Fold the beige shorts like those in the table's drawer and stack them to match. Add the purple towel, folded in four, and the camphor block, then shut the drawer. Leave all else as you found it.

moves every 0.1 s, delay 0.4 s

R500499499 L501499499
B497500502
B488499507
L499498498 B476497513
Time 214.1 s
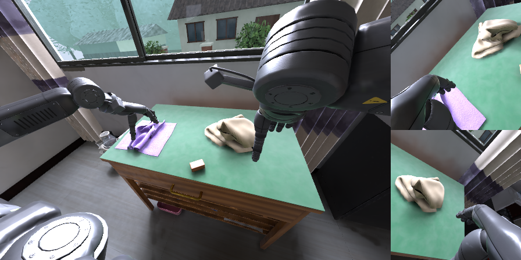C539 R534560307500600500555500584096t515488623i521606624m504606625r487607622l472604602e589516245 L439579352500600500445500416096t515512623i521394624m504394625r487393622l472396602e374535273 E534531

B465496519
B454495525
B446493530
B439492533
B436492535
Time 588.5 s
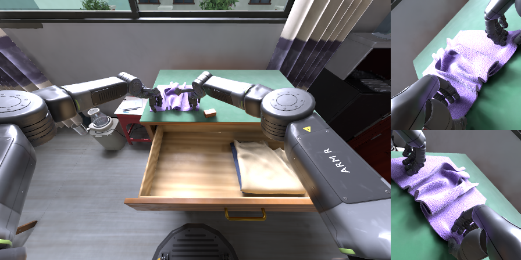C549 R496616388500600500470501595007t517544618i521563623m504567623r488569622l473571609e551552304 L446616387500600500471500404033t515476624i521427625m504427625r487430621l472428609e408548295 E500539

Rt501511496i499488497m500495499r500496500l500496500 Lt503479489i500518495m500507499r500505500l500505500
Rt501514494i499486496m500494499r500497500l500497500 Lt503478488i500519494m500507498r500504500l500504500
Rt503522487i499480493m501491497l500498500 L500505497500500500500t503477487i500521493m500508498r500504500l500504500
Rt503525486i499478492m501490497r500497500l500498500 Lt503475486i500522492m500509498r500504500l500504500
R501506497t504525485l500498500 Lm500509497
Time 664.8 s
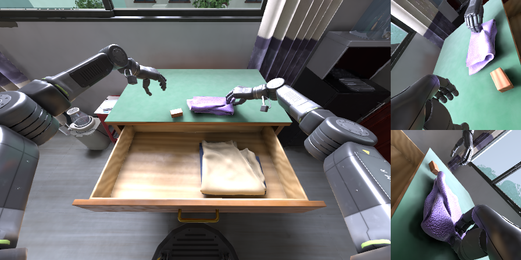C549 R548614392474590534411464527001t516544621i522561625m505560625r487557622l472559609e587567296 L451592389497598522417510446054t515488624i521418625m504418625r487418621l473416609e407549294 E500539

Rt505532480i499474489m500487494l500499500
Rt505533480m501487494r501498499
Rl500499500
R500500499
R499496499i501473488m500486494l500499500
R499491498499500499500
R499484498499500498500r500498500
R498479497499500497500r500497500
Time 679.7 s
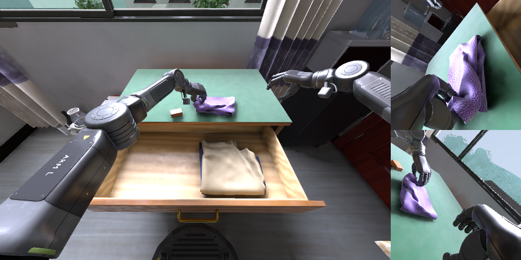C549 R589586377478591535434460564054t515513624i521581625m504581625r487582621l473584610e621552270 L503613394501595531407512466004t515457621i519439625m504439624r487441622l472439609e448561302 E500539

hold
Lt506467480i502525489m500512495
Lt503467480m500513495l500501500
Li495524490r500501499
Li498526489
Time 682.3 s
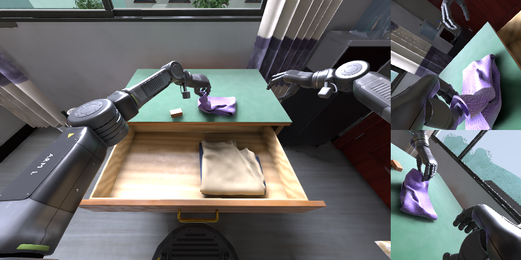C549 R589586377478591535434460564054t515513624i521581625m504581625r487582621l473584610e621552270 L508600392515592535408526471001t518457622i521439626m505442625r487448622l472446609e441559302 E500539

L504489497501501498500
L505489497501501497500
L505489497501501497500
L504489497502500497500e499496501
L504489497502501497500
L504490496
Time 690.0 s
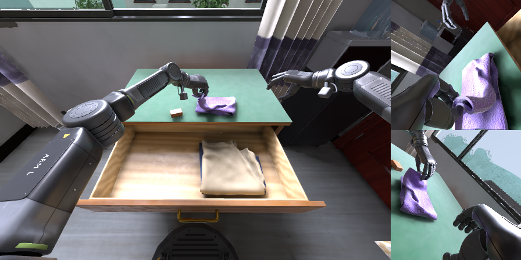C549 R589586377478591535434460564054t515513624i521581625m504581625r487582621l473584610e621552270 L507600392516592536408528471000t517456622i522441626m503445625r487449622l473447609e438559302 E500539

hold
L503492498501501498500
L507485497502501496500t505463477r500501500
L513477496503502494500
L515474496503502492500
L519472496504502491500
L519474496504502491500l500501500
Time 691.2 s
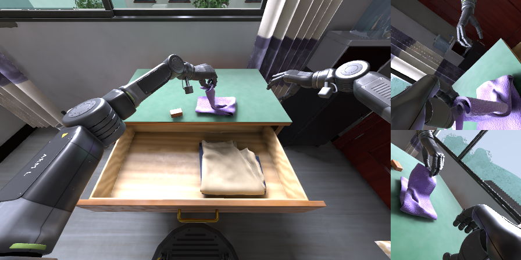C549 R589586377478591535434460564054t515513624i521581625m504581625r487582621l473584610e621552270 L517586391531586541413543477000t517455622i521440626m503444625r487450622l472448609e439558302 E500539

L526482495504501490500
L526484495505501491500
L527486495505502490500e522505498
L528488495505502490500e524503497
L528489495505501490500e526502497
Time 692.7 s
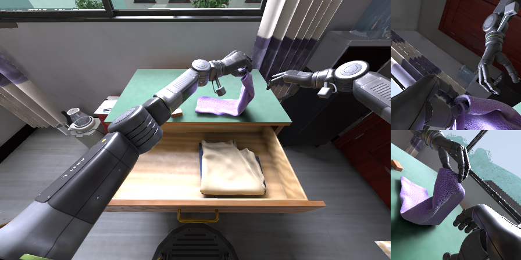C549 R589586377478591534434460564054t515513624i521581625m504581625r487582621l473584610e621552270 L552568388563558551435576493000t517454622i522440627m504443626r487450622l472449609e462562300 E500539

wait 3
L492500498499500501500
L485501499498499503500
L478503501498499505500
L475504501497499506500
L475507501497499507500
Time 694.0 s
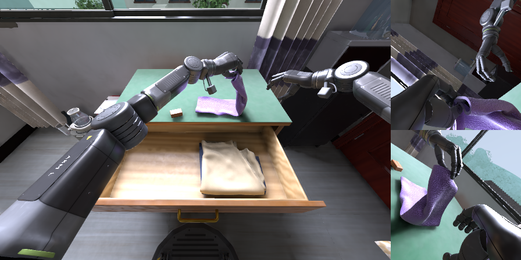C549 R589586377478591535434460564054t515513624i521581625m504581625r487582621l473584610e621552270 L542571389556566549429569488000t517454622i522440627m505443626r487450622l472449609e453561302 E500539

L479515501498500506500e492497501
L479516501498500506500
L480516501498500506500
L480518501497500506500
L481519501498500505500
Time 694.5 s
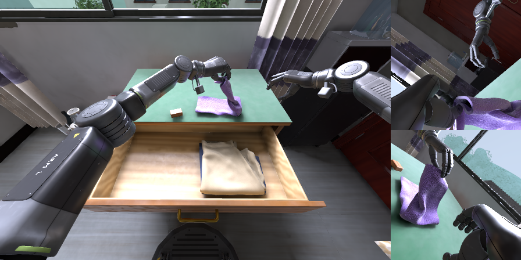C549 R589586377478591535434460564054t515513624i521581625m504581625r487582621l473584610e621552270 L531578390549574545422561485000t517455622i522440627m505443626r487450622l472449609e445559302 E500539

L482518501498500505500
L482519501498500505500
L482519501498500506500
L482520501498499505500
L484519501498499505500
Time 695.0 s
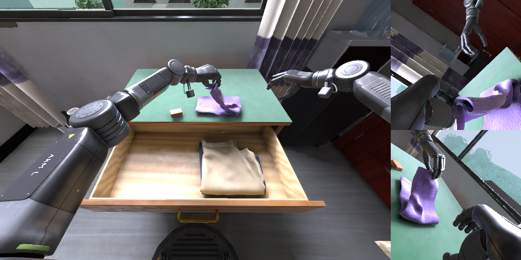C549 R589586377478591535434460564054t515513624i521581625m504581625r487582621l473584610e621552270 L521588391542580543417552483000t517455622i522440627m505444626r487450622l472449609e441560302 E500539

L484520501498500505500
L486520501498500505500
L488519500499500504500
L490516499499500504500
L491511499
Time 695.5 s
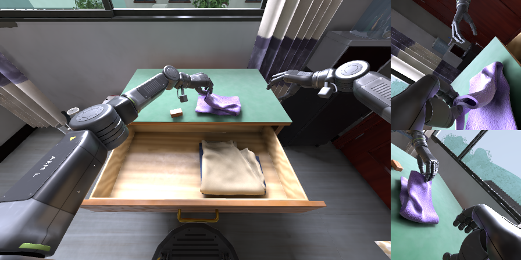C549 R589586377478591535434460564054t515513624i521581625m504581625r487582621l473584610e621552270 L512598393534585540412544480000t517455622i522440627m505444626r487450622l472449609e440562302 E500539

L494507499500501502500
L496504499
hold
hold
hold
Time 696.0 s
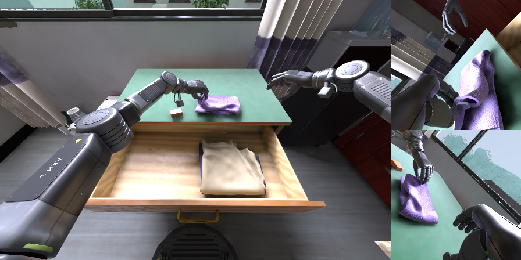C549 R589586377478591534434460564054t515513624i521581625m504581625r487582621l473584610e621552270 L507607393529588538410538480000t517455622i522440627m505444626r487450622l472449609e442565302 E500539

L499500498499499502500
L499503498499498503500
L500504498499498504500
L499504498499499504500
L499501498499499503500
hold
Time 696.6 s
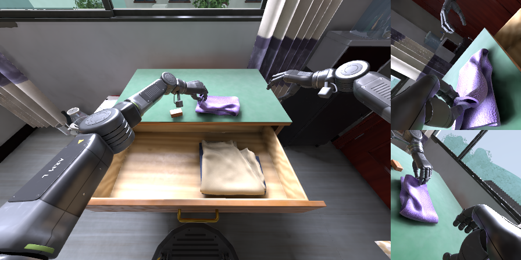C549 R589586377478591535434460564054t515513624i521581625m504581625r487582621l473584610e621552270 L507608394528589537409537480000t517455622i522440627m505444626r487450622l472449609e443565302 E500539

hold
hold
L499499498
hold
L497499497t502474485i498522490m500509495r500497500l500497500
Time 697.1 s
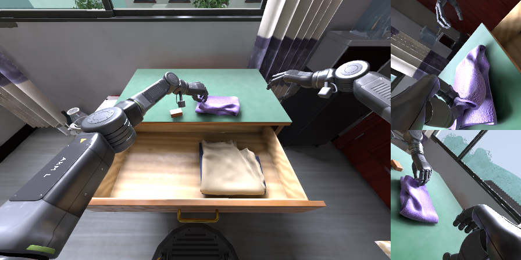C549 R589586377478591535434460564054t515513624i521581625m504581625r487582621l473584610e621552270 L507610394522590536408532477000t517455622i522440627m505444626r487450622l472449609e444565302 E500539

L495499496t499492497i499512496m500503498r500494500l500494500
L494499497t498512502i500498499m500493500r500489500l500490500
L495498497t499509502i502503499m500498500r500494500l500494500
L496497497t498515502i501497499m500493500r500491500l500491500e499496501
L496496497t499508501i501500499m500498500r500498500l500497500
L496496498t500508500i500494499m500493500r500493500l500493500
L496497497t500500499i500498500m500499500r500498500l500498500
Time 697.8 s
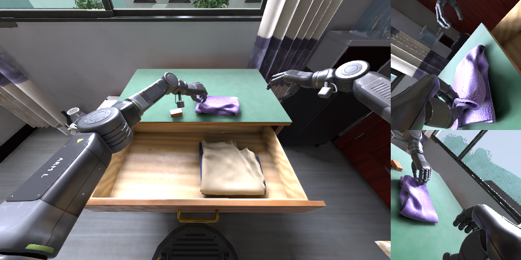C549 R589586377478591535434460564054t515513624i521581625m504581625r487582621l473584610e621552270 L505610393522590537408532477002t517458623i521439626m504443625r487445622l472443609e442565302 E500539

L497497497t500504500i499493501m500494500r500493500l500493500
L496497498t500501500i500497501m500498500r500497500l500497500
L496497498t500507500i500493500m500492500r500492500l500492500
L496497497t500501500i500499500m500499500r500499500l500499500
L496496497t500506500i500494500m500494500r500495500l500494500
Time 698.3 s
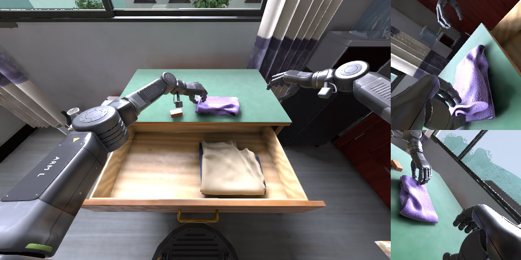C549 R589586377478591535434460564054t515513624i521581625m504581625r487582621l473584610e621552270 L504610393522590536408532477021t515472624i521436625m504435625r487435622l472434609e440564302 E500539

L496497497t500502500i500499500m500499500r500499500l500499500
L496497498t500507500i500493500m500493500r500493500l500493500
L496497498t500501500i500499500m500499500r500499500l500499500
L496496498t500506500i500494500m500494500r501494500l500494500
L496496497t500502500i500499500m500499500r501499500l500499500
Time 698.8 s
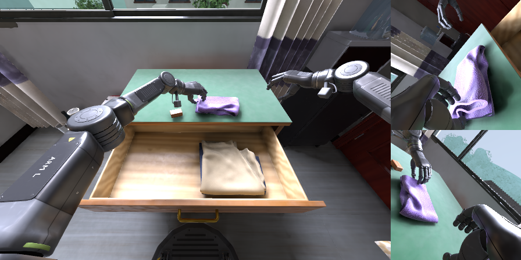C549 R589586377478591534434460564054t515513624i521581625m504581625r487582621l473584610e621552270 L502609392522590536408532477031t515476624i521430626m504430625r487430622l472428609e437563302 E500539

L496497497t500507500i500493500m500494500r500493500l500494500
L496497497t500508500i500492500m500492500r500492500l501495500
Ll501495500
Ll500496500
hold
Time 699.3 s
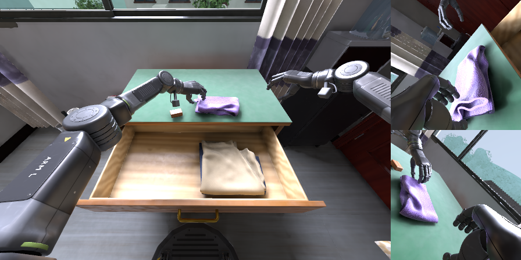C549 R589586377478591535434460564054t515513624i521581625m504581625r487582621l473584610e621552270 L501608392522590536408532477044t515482624i521424626m504423626r488423622l472421610e435563302 E500539

hold
hold
L503499500499499501500
L508499500498497503500
L511500500498495505500
L510501500498495506500
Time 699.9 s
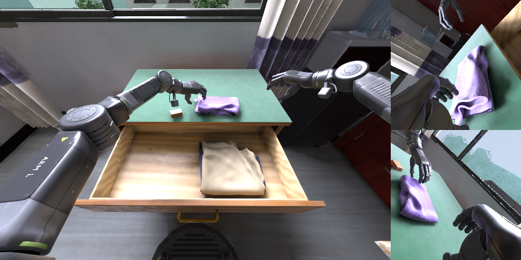C549 R589586377478591535434460564054t515513624i521581625m504581625r487582621l473584610e621552270 L500607392522590536408532477059t514490624i521416626m504416625r488415622l472413610e434562302 E500539

L506504500498496505500
L502505499498498505500
L499508498499499504500
L499508498499500503500
L499508498
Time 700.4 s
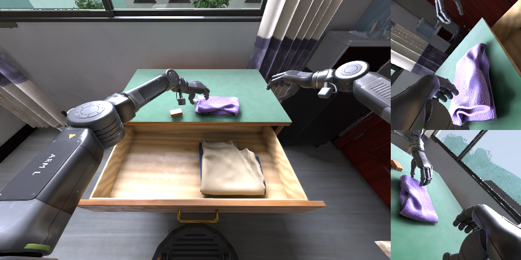C549 R589586377478591535434460564054t515513624i521581625m504581625r487582621l473584610e621552270 L504608393514593534408525471059t514490624i521416626m504416625r488415622l472413610e439560302 E500539

L500505499500500501500
L499503499500500501500
hold
hold
hold
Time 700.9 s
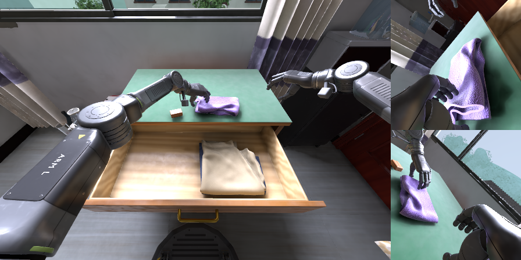C549 R589586377478591534434460564054t515513624i521581625m504581625r487582621l473584610e621552270 L504613393509594532407519469059t514490624i521416626m504416625r488415622l472413610e444561302 E500539

Li500501500m500501500r500501500
L499500498i500501499
L499501498
L499502498
hold
L499501497
Lt501500500
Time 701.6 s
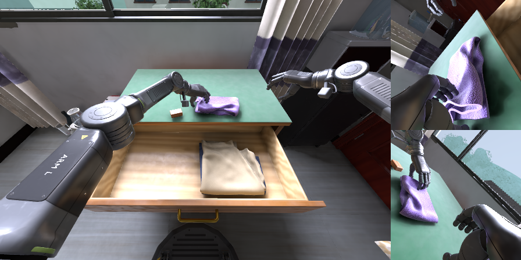C549 R589586377478591535434460564054t515513624i521581625m504581625r487582621l473584610e621552270 L504614393508594532407518469059t514490624i521416625m504416625r488416622l472413610e446561302 E500539

L499502498i499501501
hold
Lt502499500
Lt502499500
Li500501500
hold
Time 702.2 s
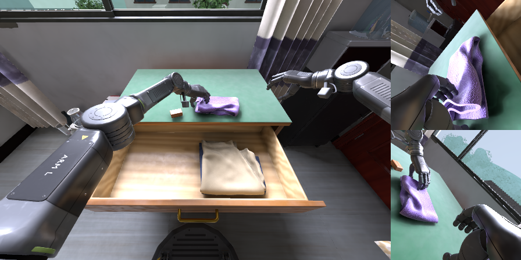C549 R589586377478591535434460564054t515513624i521581625m504581625r487582621l473584610e621552270 L504614393508594532407518469059t514490624i521416625m504416625r488416622l472413610e446562302 E500539

Lt502497500i501502500m500502500r500502500l500502500
L499501498t501495500i501501500m500501500r500506500l500506500
L500501498501499499500t502487499i500505499m500503499
L500501498501499498500t502475497i500513499m500507499l500504499
L500500498501500498500t502472494i500516498m500509498r500503500l500503500
L500500498501500498500t503467489i500522496m500513498r500505500l500505500
L500500499501500498500t502482494i500517497m500511499r500508500l500508500
L500501499500500498500t501496500i500510499r500509500l500509500
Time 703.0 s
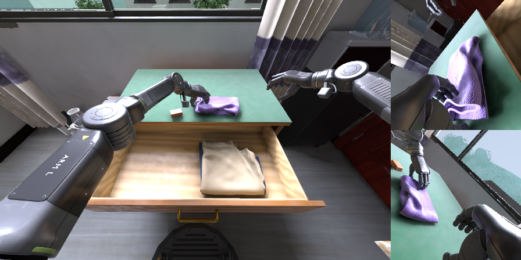C549 R589586377478591534434460564054t515513624i521581625m504581625r487582621l473584610e621552270 L505614393508594533407519469053t515486624i521418625m504418625r488421622l472419610e445562302 E500539

L500501499500500498500t500504502i500507499r500508500l500507500
L500501499501500498500t500507503i500504499m500502500r500503500l500502500
L500502499501500497500t500512504i500501500m500500501r500499500l500499500
L500502498501500496500t500515504i500497501m500498501r500497500l500497500
L500502499501500496500t501509503i500499501m500500501r500499500l500499500
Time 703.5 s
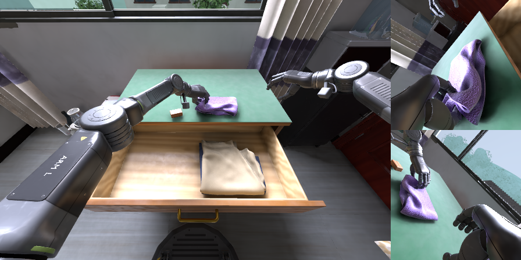C549 R589586377478591535434460564054t515513624i521581625m504581625r487582621l473584610e621552270 L506614393511593534408523469010t516457618i521432624m504431624r488429622l472428609e444563302 E500539

L501500499502500496500t500501501i500498501m500499501r500504500l500504500
L501500499502500496500t501492499i500502500m500502500
L501501498501500496500t502481494i500507498m500505498
L501501499501500496500t503471489i499514496m501508497r500502500l501502500
L501500499502500495500t504468485i499518494m501509497r500502500l501502500
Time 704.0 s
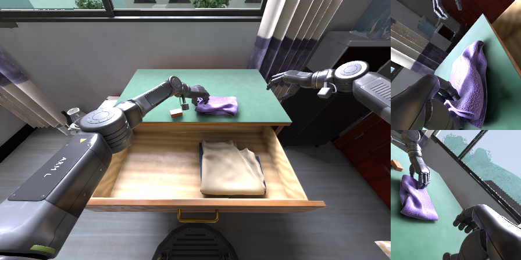C549 R589586377478591534434460564054t515513624i521581625m504581625r487582621l473584610e621552270 L506614394517592536409528469026t515472624i521432625m504431625r488431622l472429609e443565302 E500539

L500500499502500495500t504473486i499518494m501509497
L500500498501500495500t505472484i499519493m500510497r500502500l500502500
L500500499501500496500t505472484i499521493m500511497r500503499l500502500
L500500499501500497500t505471483i500521492m500512496l500502500
L500500499501500498500i500522492r500503499l500502500
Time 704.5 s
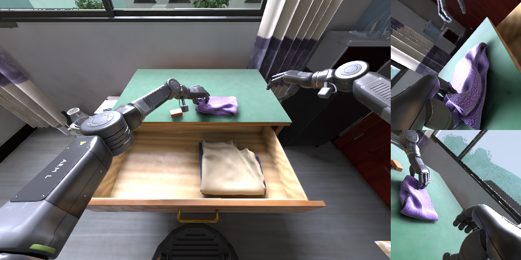C549 R589586377478591534434460564054t515513624i521581625m504581625r487582621l473584610e621552270 L508614394523589538411536470007t515458620i521436624m504435624r488436622l473434609e442568301 E500539

Lt506470482i500523491m501513495r500503500l500502500
hold
L499500498
Ll500501500
Lr500502499
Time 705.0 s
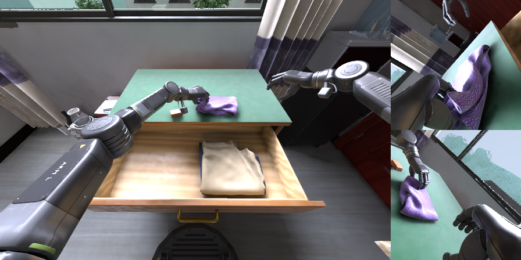C549 R589586377478591535434460564054t515513624i521581625m504581625r487582621l473584610e621552270 L508614394529587540414542471006t515457620i521436625m504435624r488438622l473437609e441570301 E500539

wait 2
Lr500502500
L500497498
L500492497
L501487497
L501484497500500501500t505469482
L502483497499500502500m500513495r500502499
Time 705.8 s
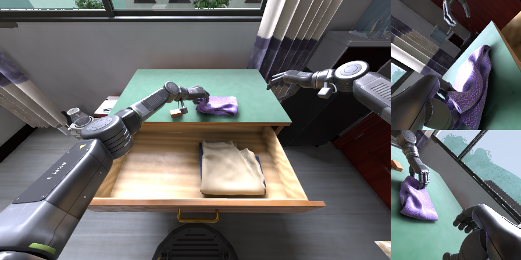C549 R589586377478591535434460564054t515513624i521581625m504581625r487582621l473584610e621552270 L508614394529587540414542471006t515457620i521436625m505435625r487439622l473439609e441571301 E500539

L502483497499499503500
L504483497498499503500t505469481i499524491m500514495r500503499l500501500
L504484497498499504500
L503488497498499503500
L501493497t504468480m500515494l500501500
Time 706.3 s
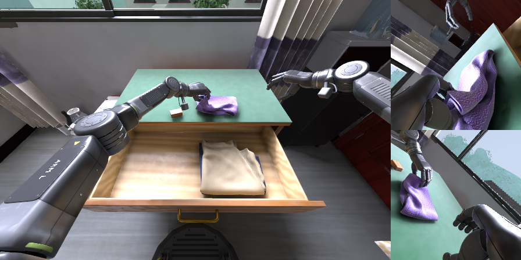C549 R589586377478591535434460564054t515513624i521581625m504581625r487582621l473584610e621552270 L509609394527588539413540470005t516456621i521436625m505435625r487439622l473439609e439567301 E500539

Li495524490r500503500
hold
hold
Lt504467480
hold
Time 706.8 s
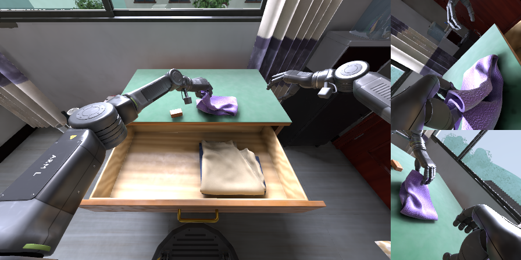C549 R589586377478591535434460564054t515513624i521581625m504581625r487582621l473584610e621552270 L511603393523590537412535468005t517457621i525437625m504436625r487440622l472440609e440561302 E500539

L497502498500501501500l500501500
L494506498500501502500
L493508498500501502500
L493508498500501502500
L494508499499501502500
L496509499499501503500
L497510499499501504500
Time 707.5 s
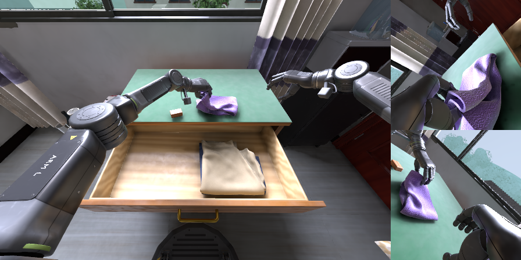C549 R589586377478591535434460564054t515513624i521581625m504581625r487582621l473584610e621552270 L510605393522590537411534469005t517457621i525437625m504436625r487441623l472441609e440562302 E500539

L498509499498501504500
L497505499
L499501498
hold
hold
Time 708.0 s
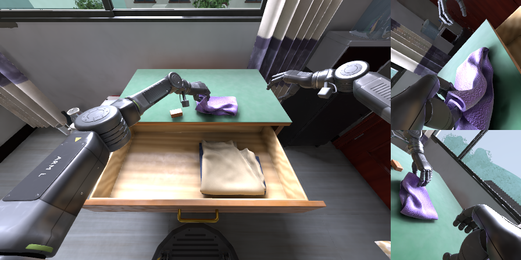C549 R589586377478591535434460564054t515513624i521581625m504581625r487582621l473584610e621552270 L508610393518592535409530470005t517457621i524437625m504437625r487441623l472442609e442563302 E500539

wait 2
L499499498
hold
L499500498
L499501498
hold
L499500498
L499500498
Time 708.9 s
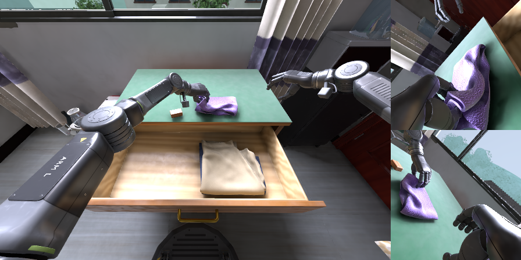C549 R589586377478591535434460564054t515513624i521581625m504581625r487582621l473584610e621552270 L507612393517593534409527470005t517457621i524437625m504437625r487442623l472442609e444564302 E500539

hold
L499500498
hold
hold
hold
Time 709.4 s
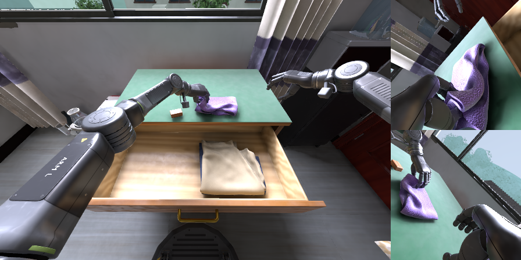C549 R589586377478591535434460564054t515513624i521581625m504581625r487582621l473584610e621552270 L507613393517593534409527470005t517457621i524437625m504437625r487442623l472442609e445564302 E500539

hold
Le503506499
hold
Le504510498
hold
Le506510497
L499499497500499500500
L499500494500496500500
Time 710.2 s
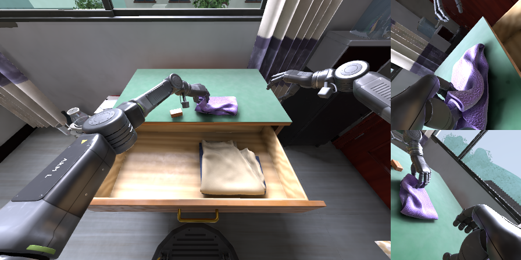C549 R589586377478591534434460564054t515513624i521581625m504581625r487582621l473584610e621552270 L507613393517593534409527470005t517457621i524437625m504437625r487442623l472442609e445566302 E500539

L499499492500494500500
L500499488500492500500
L501499486500492500500e480504497
L501499485500491500500e482502498
L502500486499491499500e485499499
